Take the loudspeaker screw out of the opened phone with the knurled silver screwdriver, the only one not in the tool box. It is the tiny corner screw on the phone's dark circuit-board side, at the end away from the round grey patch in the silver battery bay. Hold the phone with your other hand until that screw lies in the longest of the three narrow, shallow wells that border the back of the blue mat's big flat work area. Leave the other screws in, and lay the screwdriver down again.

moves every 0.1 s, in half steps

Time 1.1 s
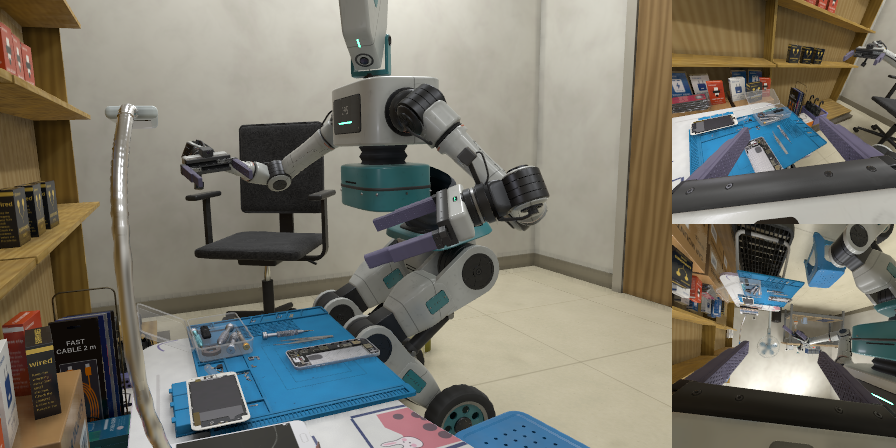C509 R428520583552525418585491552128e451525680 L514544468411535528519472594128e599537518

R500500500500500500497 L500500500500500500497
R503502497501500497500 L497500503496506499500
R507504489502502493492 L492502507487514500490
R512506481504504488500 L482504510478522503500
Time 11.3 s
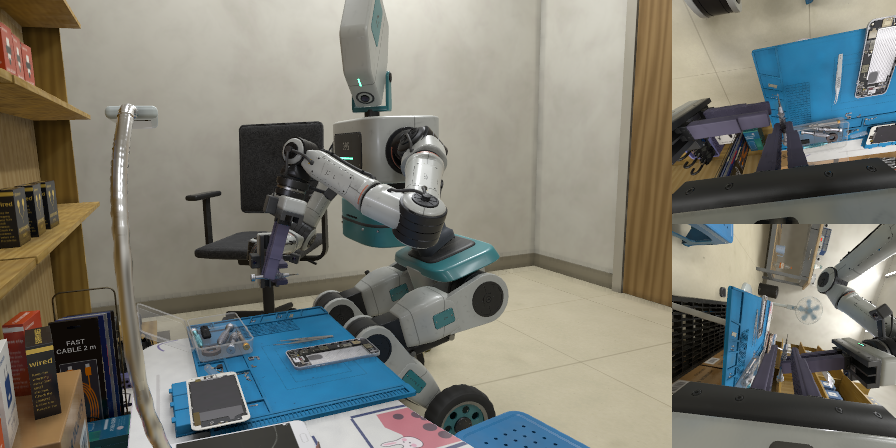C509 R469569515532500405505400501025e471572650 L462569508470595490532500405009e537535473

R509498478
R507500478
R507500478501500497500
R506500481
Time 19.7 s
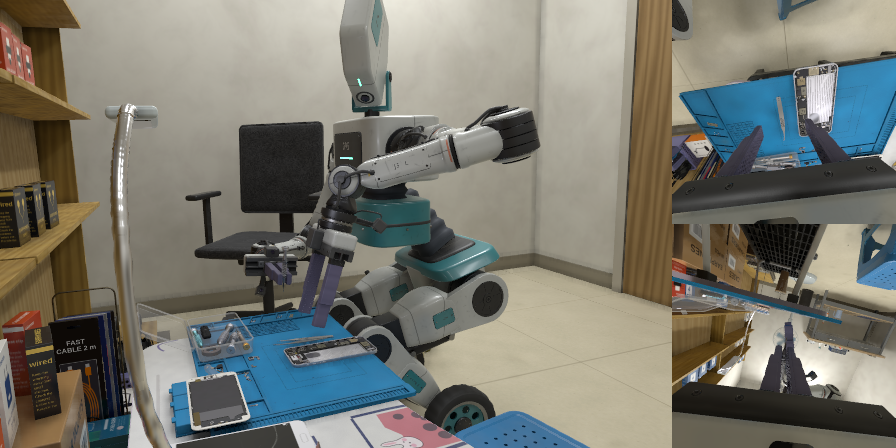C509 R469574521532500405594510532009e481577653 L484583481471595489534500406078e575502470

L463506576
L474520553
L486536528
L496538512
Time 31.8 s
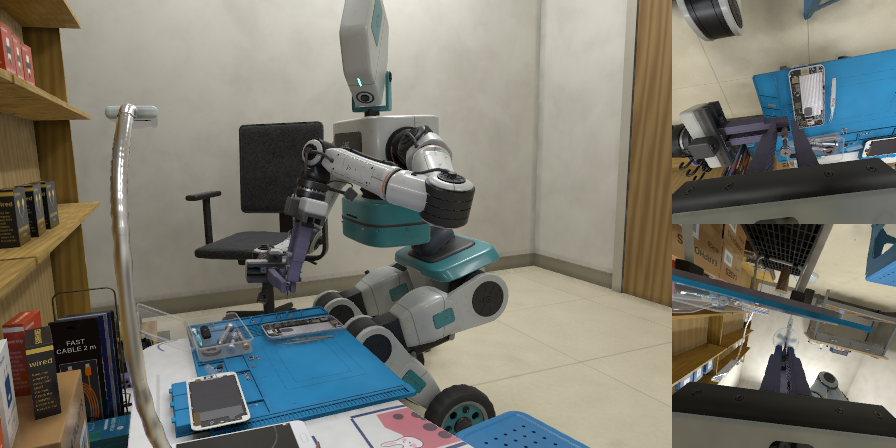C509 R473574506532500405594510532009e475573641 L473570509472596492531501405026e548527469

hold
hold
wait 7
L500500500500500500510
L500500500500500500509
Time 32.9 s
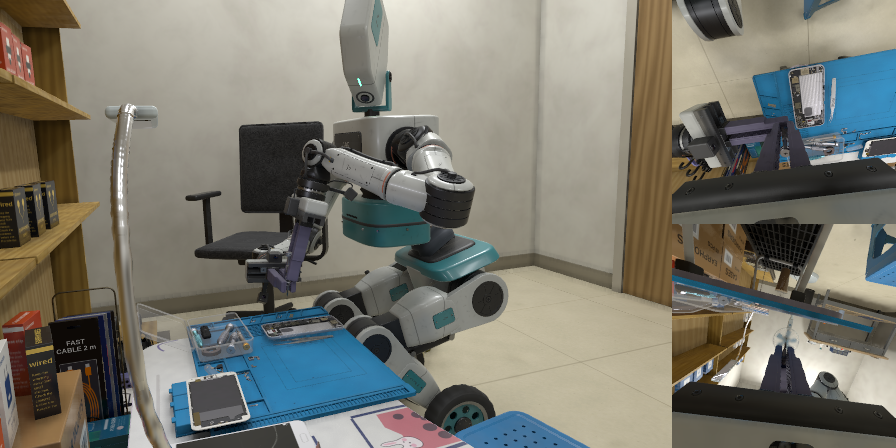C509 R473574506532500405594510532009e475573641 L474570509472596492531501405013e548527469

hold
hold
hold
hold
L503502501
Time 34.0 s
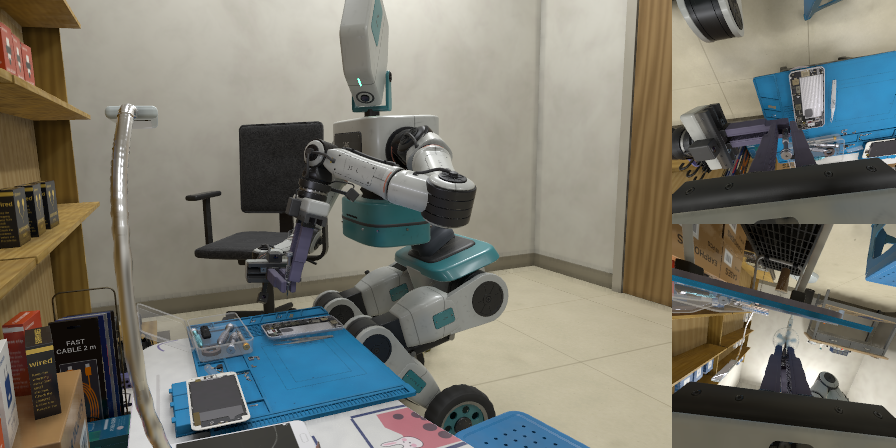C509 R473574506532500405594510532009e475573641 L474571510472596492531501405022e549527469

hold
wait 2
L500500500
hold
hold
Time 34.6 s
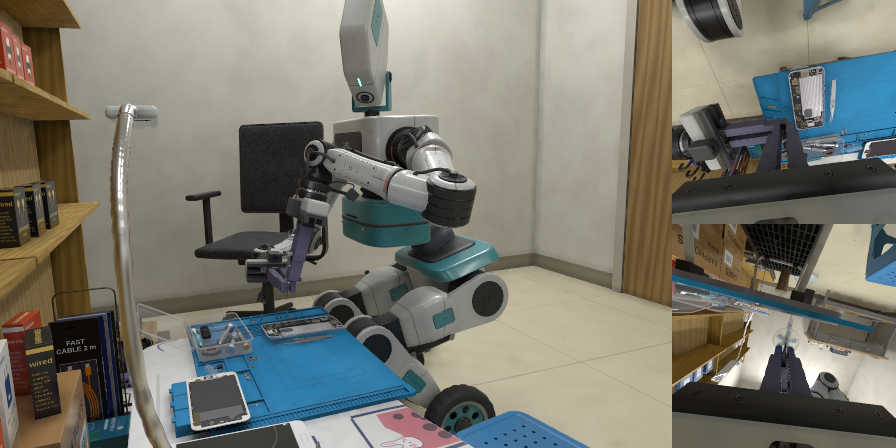C509 R473574506532501405594510532009e475573641 L474571509473596491532501405009e549526469

hold
hold
hold
hold
R500500500500500500515
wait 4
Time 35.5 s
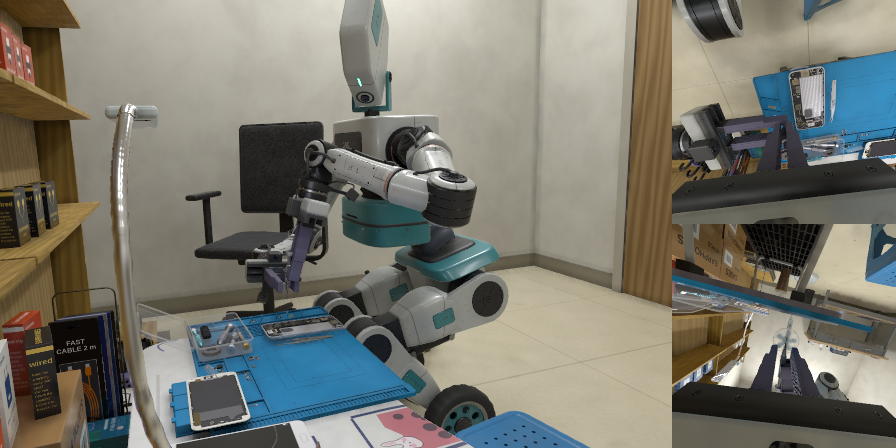C509 R473574506532501405594510532024e475572641 L474571509472596492531501405009e549526469

hold
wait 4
R498500511
R491500530
R490500537499500509497
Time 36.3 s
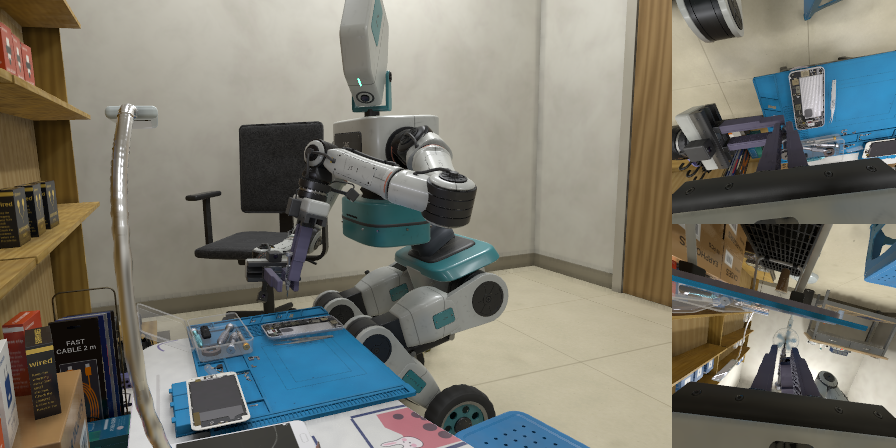C509 R472574509532501405594510532024e475573644 L474571509472596492531501405009e549526469

R496504531499498522500
R505508520498496537494
R511510509498496549500
R516510503499496558496 L504502501501502497500
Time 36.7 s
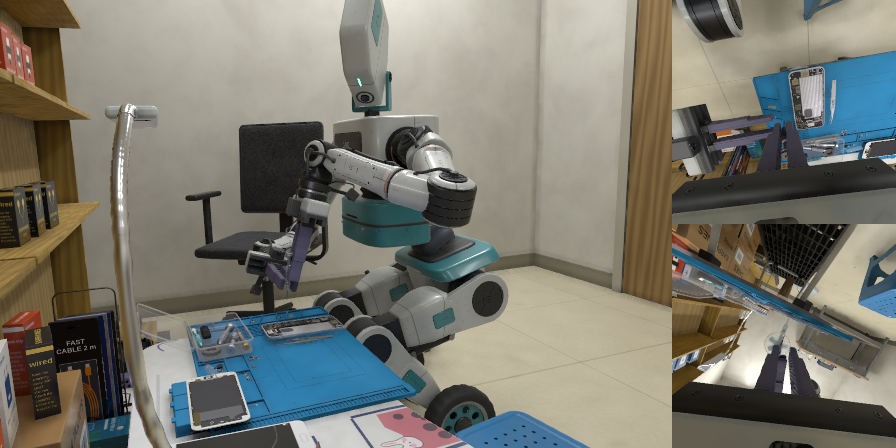C509 R473576514532508406588534533018e472572650 L474571509472596492531501405009e549526469

R517510500499494559500 L508502499502508493500
R517510500499494558497 L516502497501518489500
R515512501497496558500 L524504496501524485500
R515512501497496558500 L530506494502528480500
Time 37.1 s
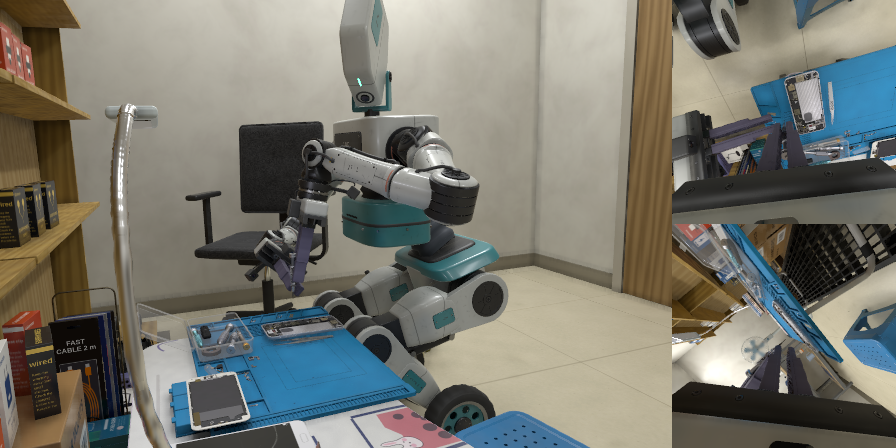C509 R476578514529520407563570535011e466569652 L478572509479598495520500402009e550525468

R513510502499494559500 L532508493502530480500
R515510501499494559496e496498499 L533508493502530480500
R513510500497496558500 L533506493501530478500
R514510497498496556495 L532508493500530481500
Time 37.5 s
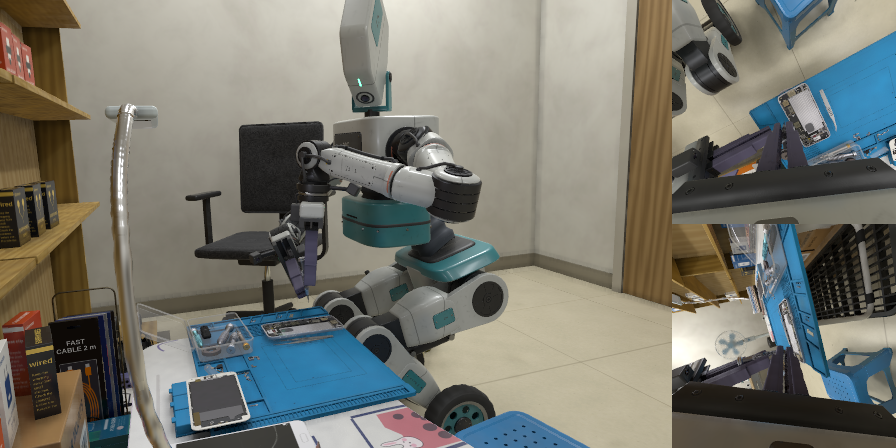C509 R479580514521530407525590535004e465568652 L485573507494600500497500400009e550524468

R513510494499496553500 L531512498500532487500
R514512478499498540500 L530516500500532494500
R514518459499498522500 L528518501499530498500
R513520445501498508500 L524518502500526500500
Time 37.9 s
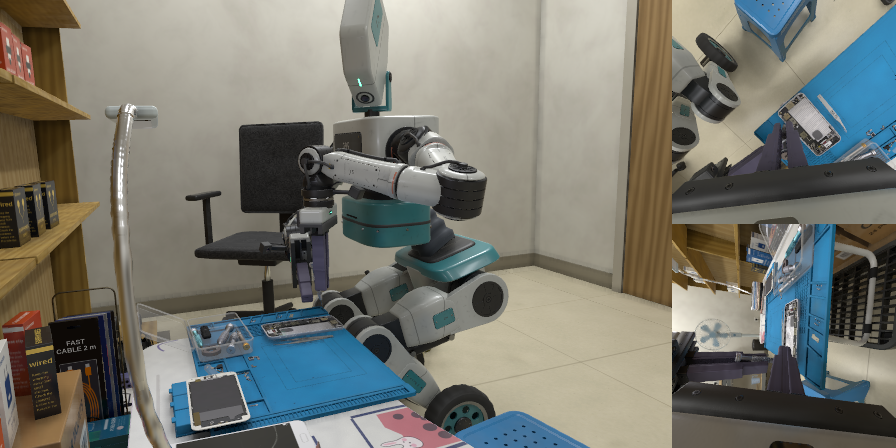C509 R483583509514535407496594534000e469570646 L491576507500600500473500404009e554523468

R512518441 L518514502500520500500
R512516447 L511508501500512500500
R510514456500502500500 L504504501
R509510470
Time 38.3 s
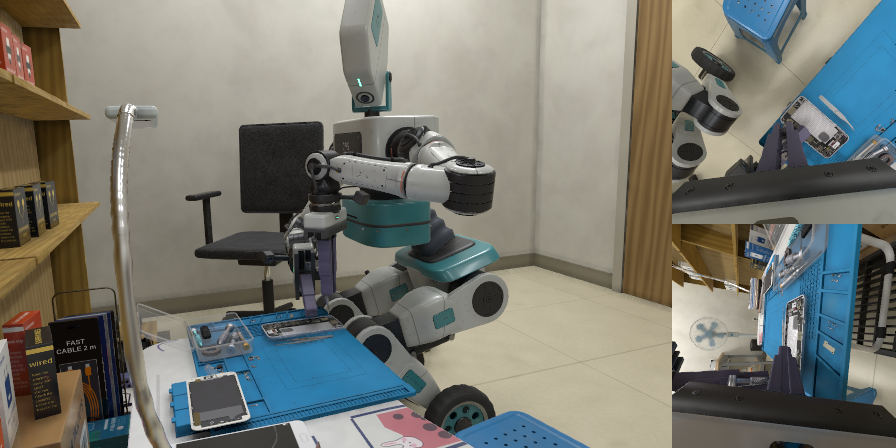C509 R485587498513535407495594535000e472569635 L494579507500600500464500407009e557521468

R504504486 L500500500500500500500
R499502498500500500500
hold
R500500500
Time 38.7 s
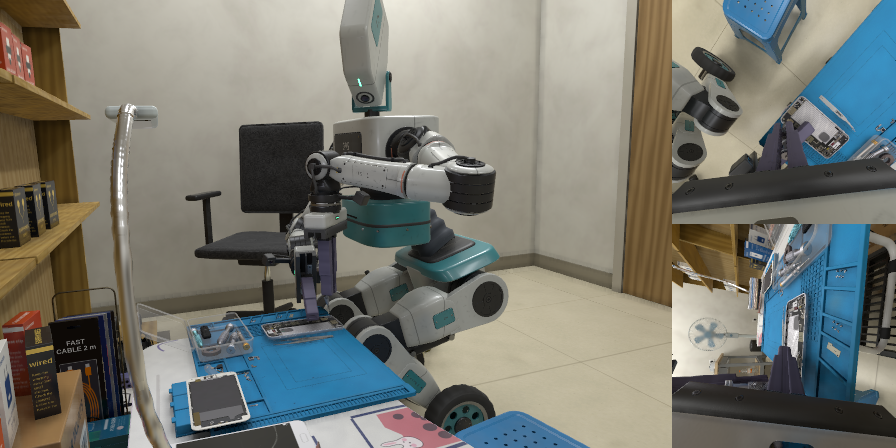C509 R485587496513535407495594535000e472569634 L494579507500600500464500407009e557521468

R500504500 L500500500500516500500
R500512500 L500500500500542500500
R500516500 L500500500500562500500
R500512500 L500500500500568500500
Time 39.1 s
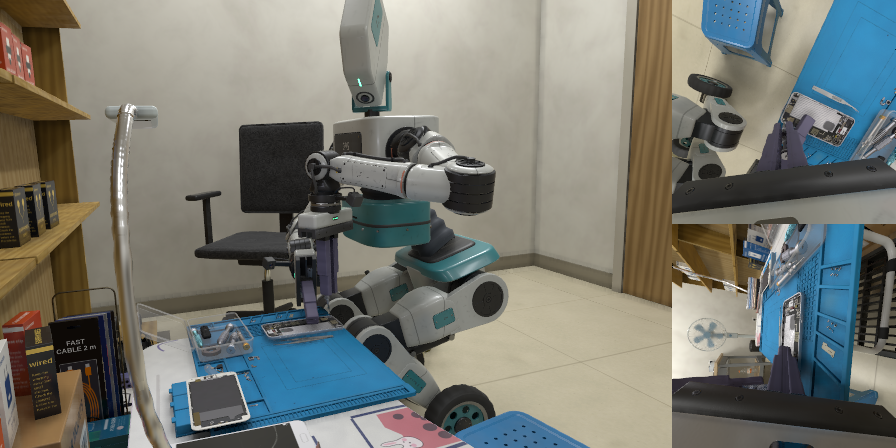C509 R485590496513535407495594535000e473569634 L494579507500600500434500424009e557521468

R500508500 L500500500500568500500
R500508500 L500500500500568500500
L500500500500568500500
L500500500500568500500
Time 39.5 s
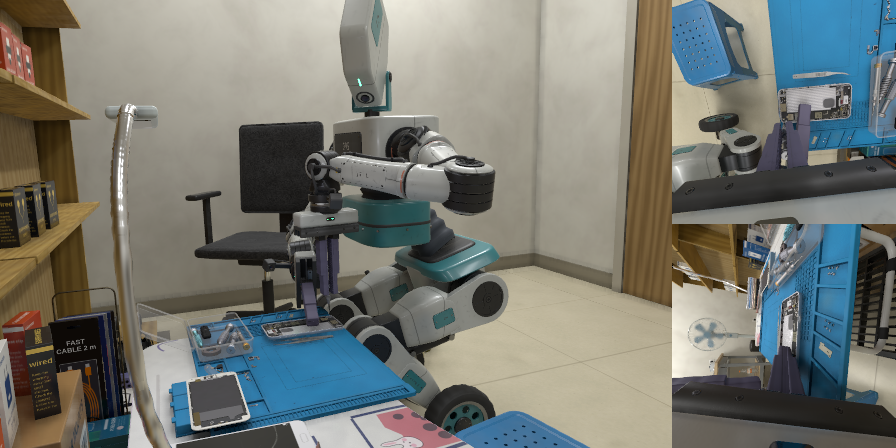C509 R485590496513535407495594534000e473569634 L494579508500600500406500467009e557521468

L500500500501568502500
L500500500501568502500
L500500500500568500500
L500500500500568500500
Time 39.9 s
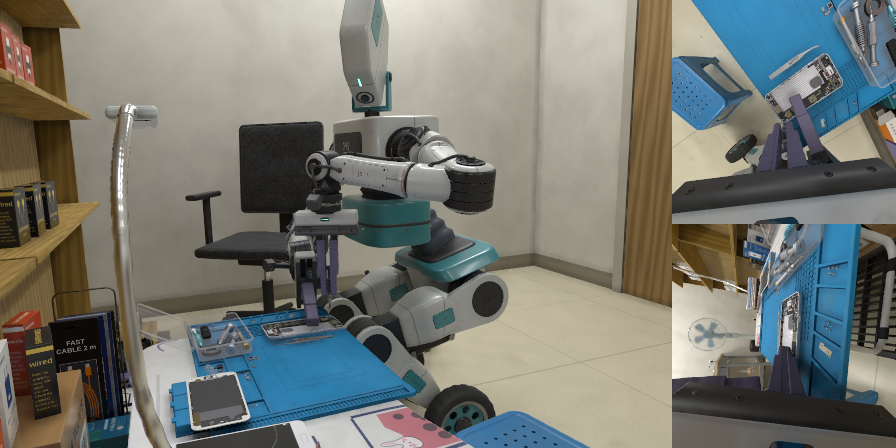C509 R485590496513534407495594534000e473569634 L494579508500600500402500518009e557521468

L500500500500552500500
L500498500500524500500
hold
L500500500
hold
L500500500500500500500
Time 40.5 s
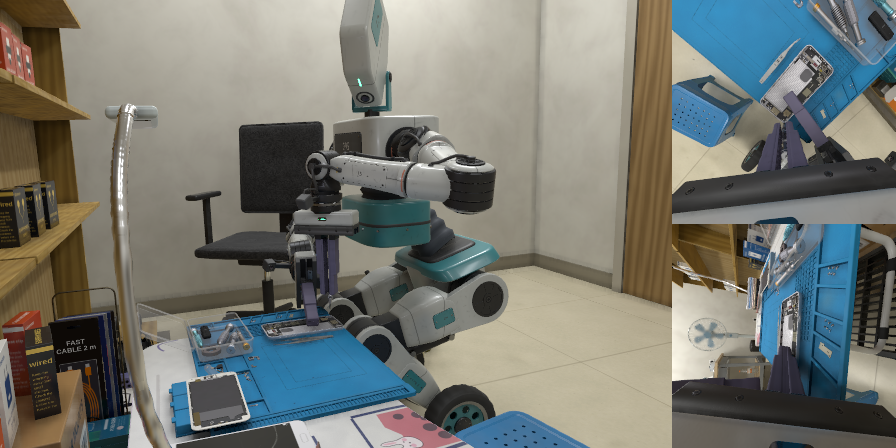C509 R485590496513534407495594534000e473569634 L494579508500600500406500534009e557520468

L500500500
L500500500500516500500
L500500500500544500500
L502500499500564500500
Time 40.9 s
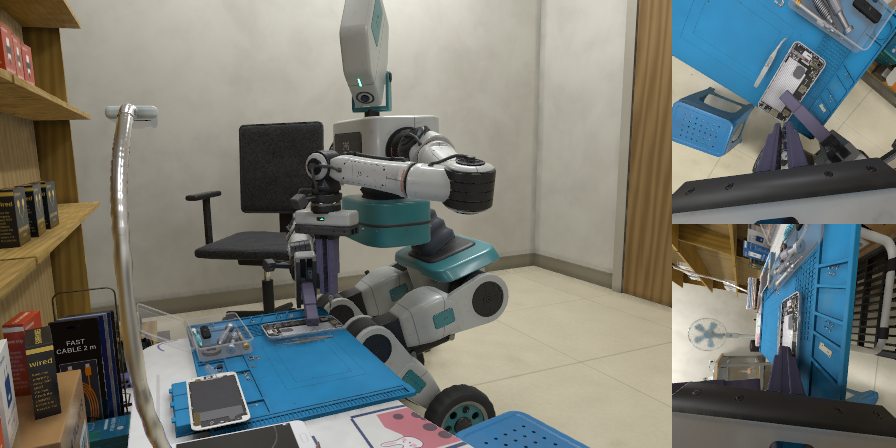C509 R485590496513534407495594534000e473569634 L494579508500600500416500554009e557520468

L502500499500570500500
L500500500500572500500
L500500500500572500500
L500500500500570500500
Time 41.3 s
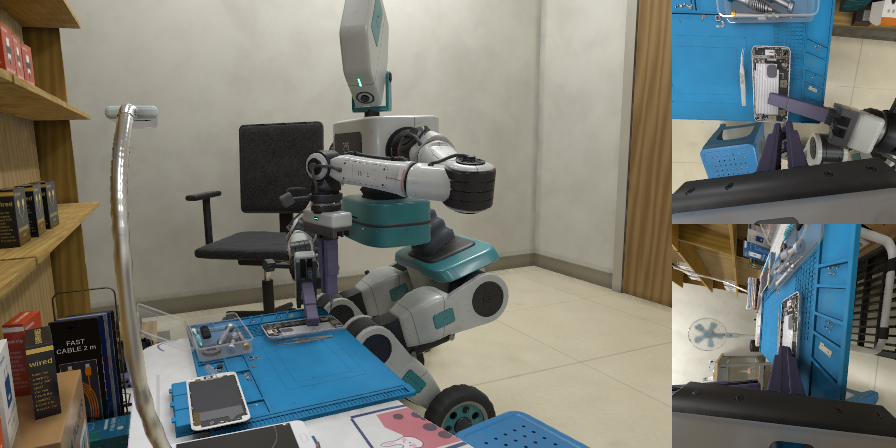C509 R485590496513534407495594534000e473569634 L494579508500600500456500590009e557520468

L499500498500570500500
L499500498502572499500
L500500500502572499500
L500500500501570502500
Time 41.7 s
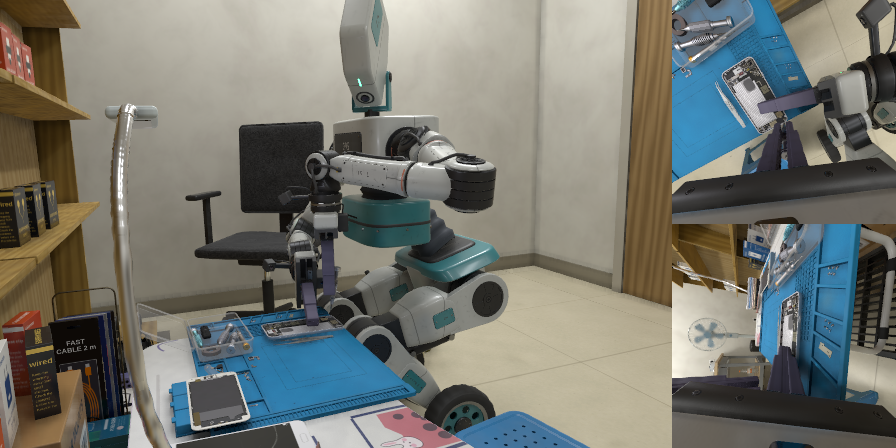C509 R485590496513534407495594534000e473569634 L494579507500600500508500600009e557520468

L500500500501570502500
L500500500500556500500
L500500500500528500500
hold
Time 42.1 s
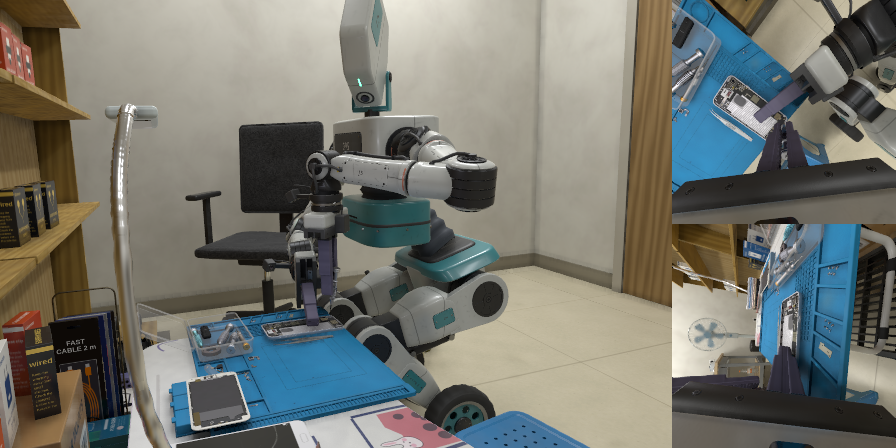C509 R485590496513534407495594534000e473569634 L494579507500600500539500592009e558520467

hold
L502504499
L502506499
L502506499
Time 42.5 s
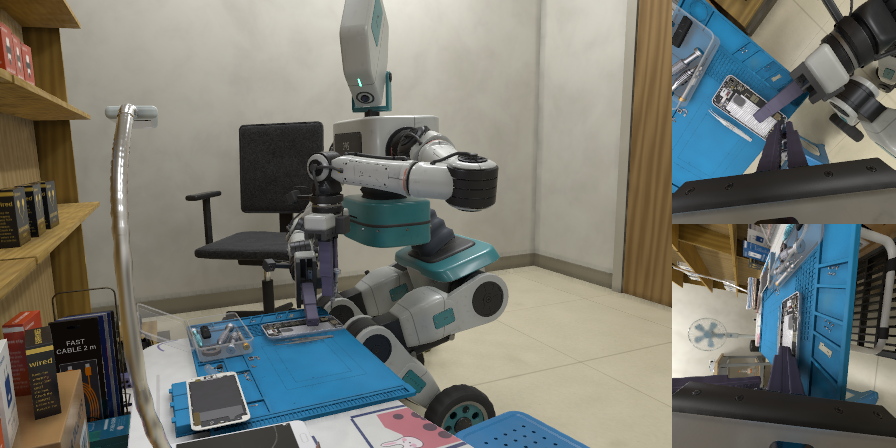C509 R485590496513534407495594534000e473569634 L494579507500600501539500592009e558519468

L500504500
L500504500
L500504500
L500504500
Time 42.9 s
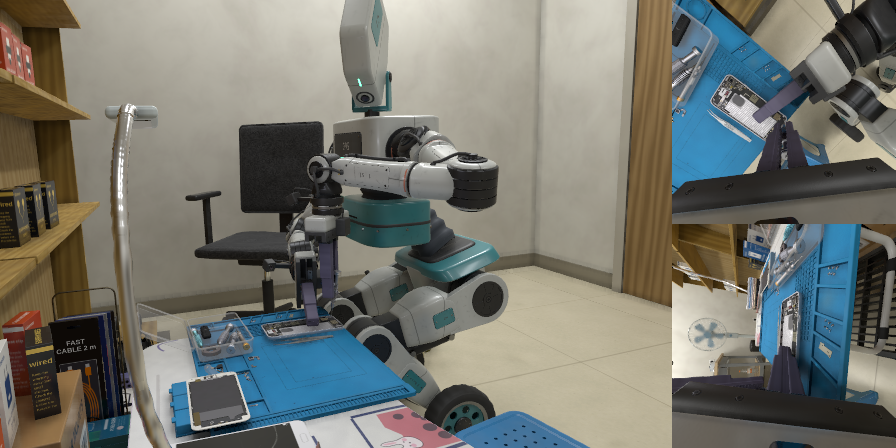C509 R485590496513534407495594534000e473569634 L495580507500600501539500592009e558519468

hold
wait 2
L498502501
hold
hold
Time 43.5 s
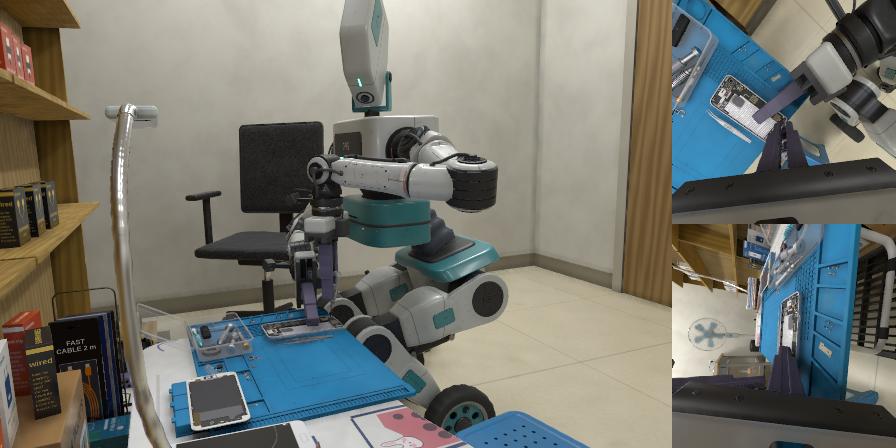C509 R485590496513534407495594534000e473569634 L494581507500600500539500592009e558520468

L500502500
L500504500
hold
L500506500
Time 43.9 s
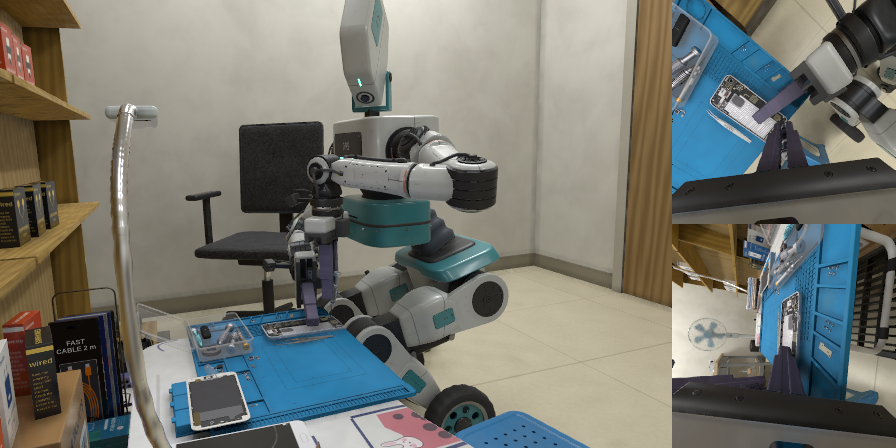C509 R485590496513534407495594534000e473569634 L494581507500600500539500592009e558520468

L500508500
hold
hold
L500506500500476500500e498498501
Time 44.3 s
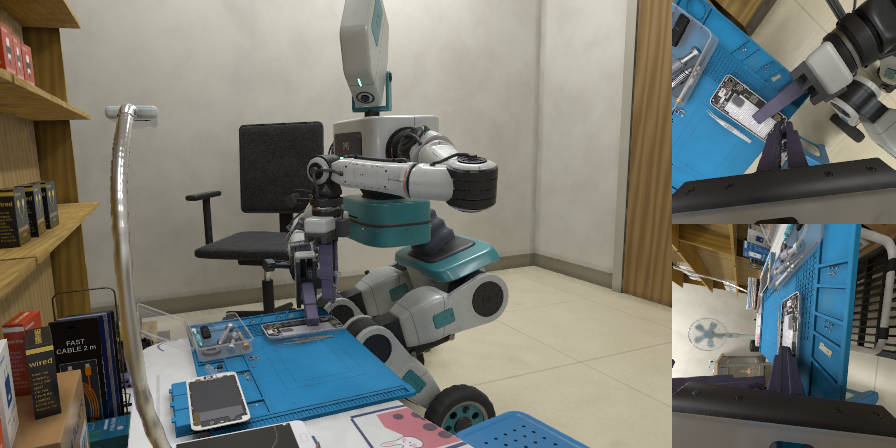C509 R485590496513534407495594534000e473569634 L494581507500600500539500592009e558520468

L500506500500450500500
L500506500500442500500
L500506500500442500500
L500506500500442500500
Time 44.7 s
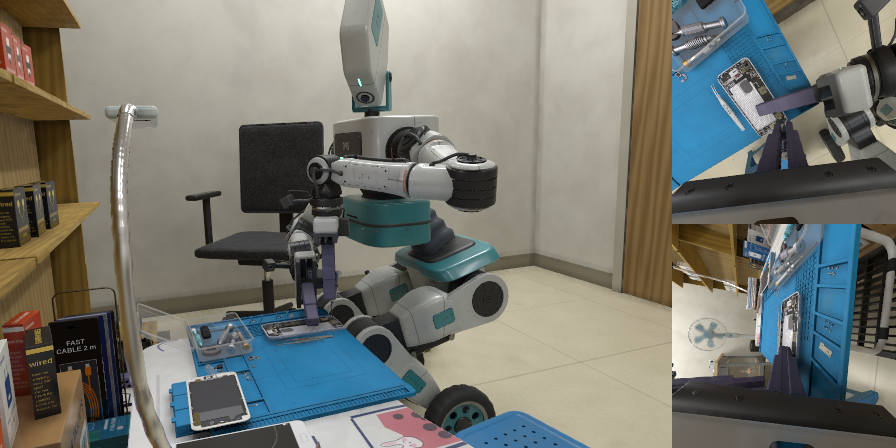C509 R485590496513534407495594534000e473569634 L494581507500600500501500600009e558520468

L500506500500442500500
L500506500500440500500
L500506500500440500500
L500506500500442500500
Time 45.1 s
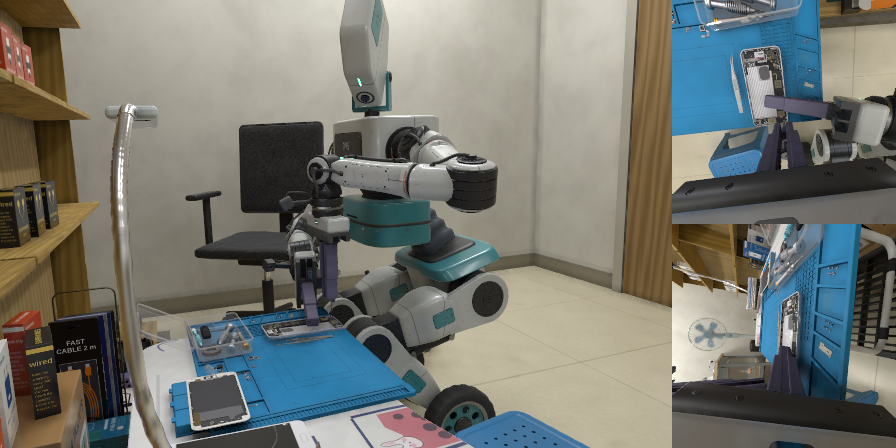C509 R485590496513534407495594534000e473569634 L494581507500600500458500591009e558520468

L500506500500442500500
L500506500500442500500
L500506500500442500500
L500506500500440500500
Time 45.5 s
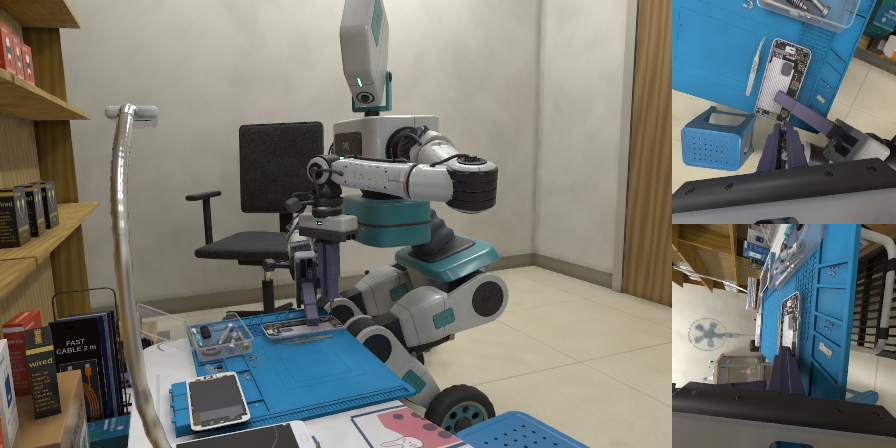C509 R485590496513534407495594534000e473569634 L494581507500600500424499565009e558520468

L500506500499440498500
L500506500499442498500
L500506500500442500500
L500506500500442500500
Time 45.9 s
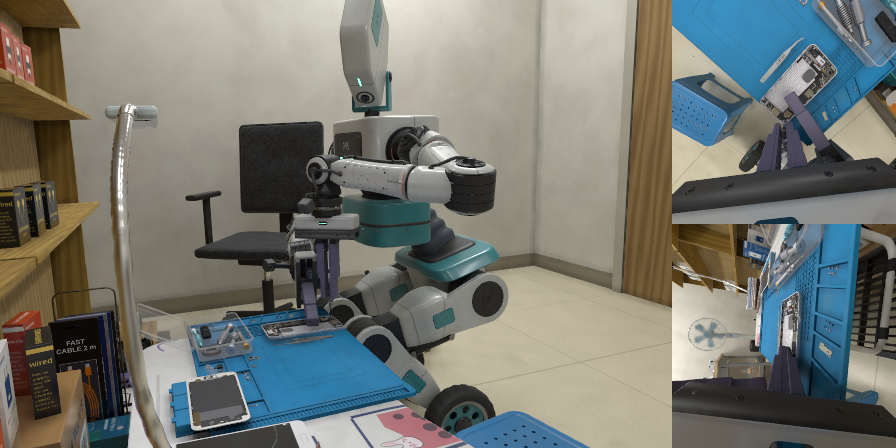C509 R485590496513534407495594534000e473569634 L494581508500600500403500526009e558521468

L500506500500446500500
L500506500500466500500
L500506500500486500500
hold
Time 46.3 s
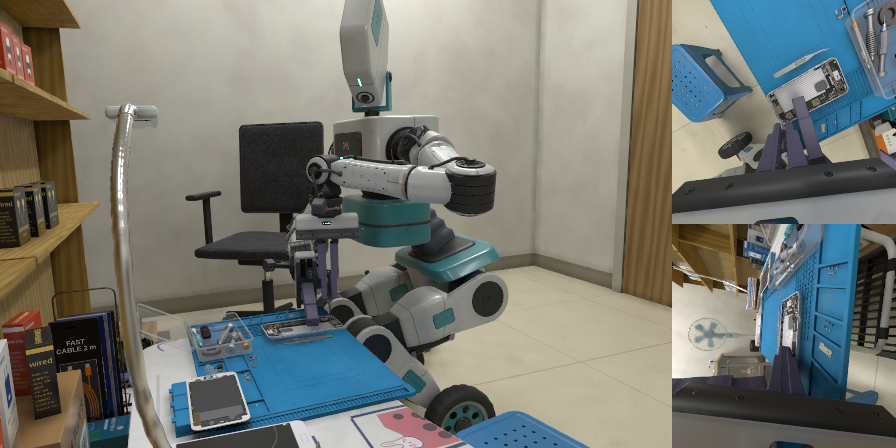C509 R485590496513534407495594534000e473569634 L494581508500600500400500500009e557522468

hold
hold
L500506500502474499500e504494499
L500506500500446500500
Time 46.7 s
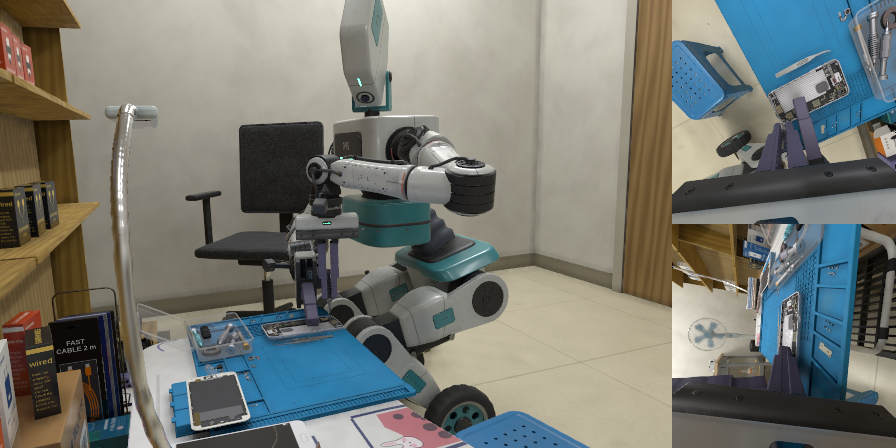C509 R485590496513534407495594534000e473569634 L494581508500600500400500492009e558521468

L500506500500436500500
L500506500500436500500
L500506500500436500500
L500506500500436500500
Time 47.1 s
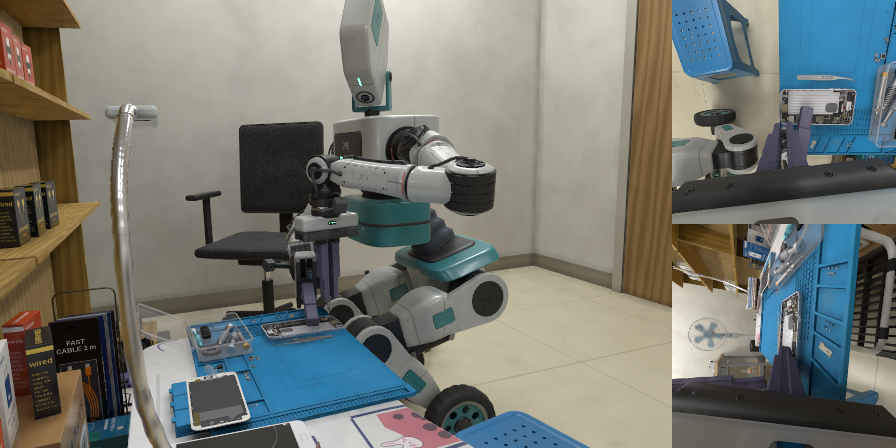C509 R485590496513534407495594534000e473569634 L494581508500600500415500448009e557521468

L500506500502436499500
L500506500502434499500
L500506500500434500500
L500506500500436500500
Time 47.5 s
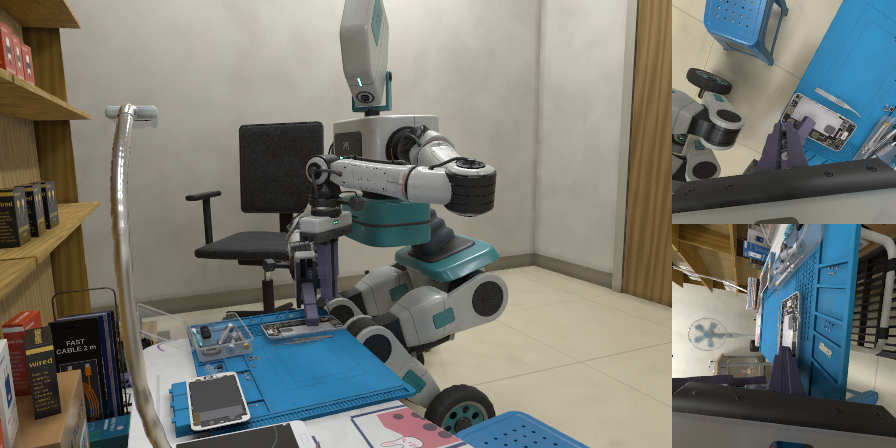C509 R485590496513534407495594534000e473569634 L494581507500600500449500414009e558522468

L500506500500436500500
L500506500500434500500
L500506500500434500500
L500506500502436499500
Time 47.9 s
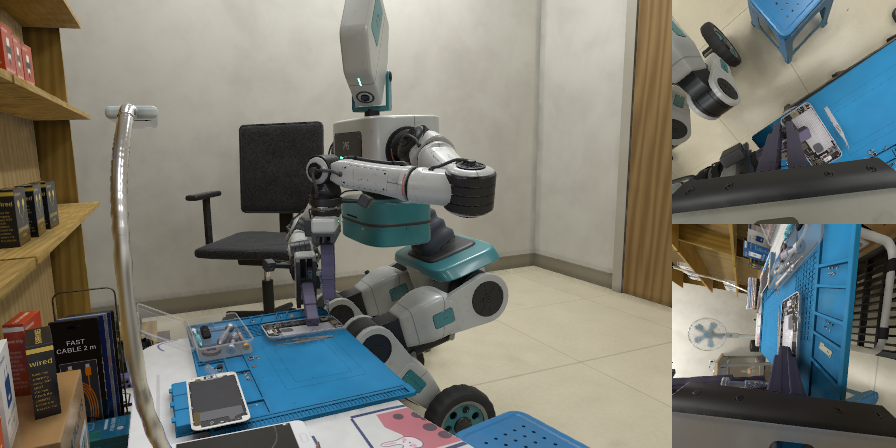C509 R485590496513534407495594534000e473569634 L494581507500600500495500400009e558522468

L500506500502436499500
L500506500500440500500
L500506500500462500500
hold
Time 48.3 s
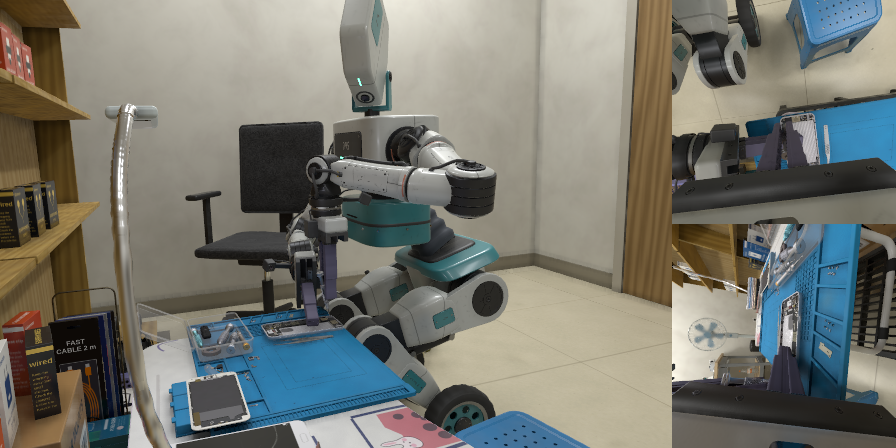C509 R485590496513534407495594534000e473569634 L494581507500600500534500406009e558522468

hold
L500506500500472500500
L500506500500446500500
L500506500500436500500
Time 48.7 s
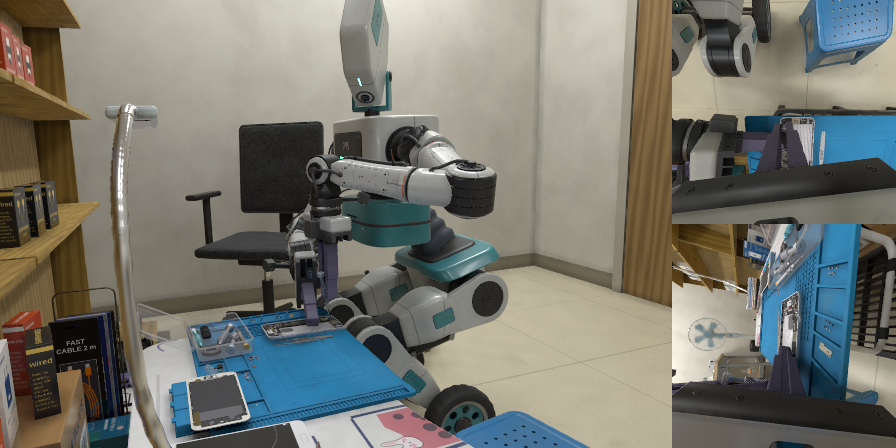C509 R485590496513534407495594534000e473569634 L494581507500600500552500415009e558523468

L500506500500436500500
L500506500500436500500e500498500
L500506500500434500500
L500506500500434500500
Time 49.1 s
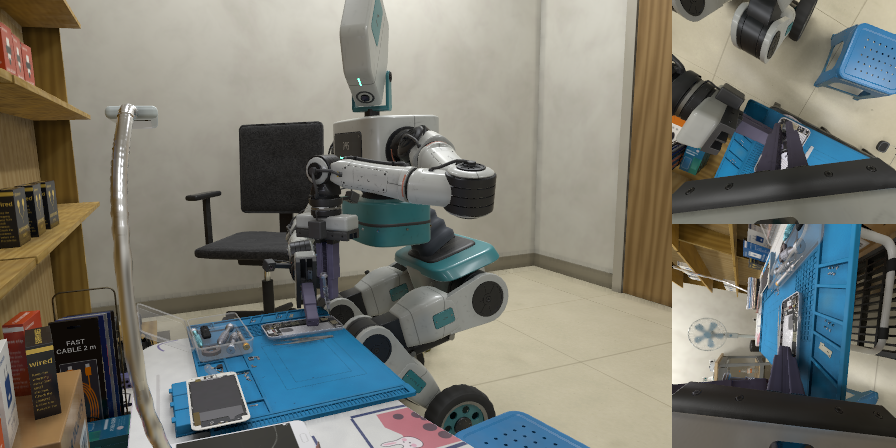C509 R485590496513534407495594534000e473569634 L494581507500600500586500449009e558523468

L500506500500436500500
L500506500500436500500
L500506500500436500500
L500506500500436500500
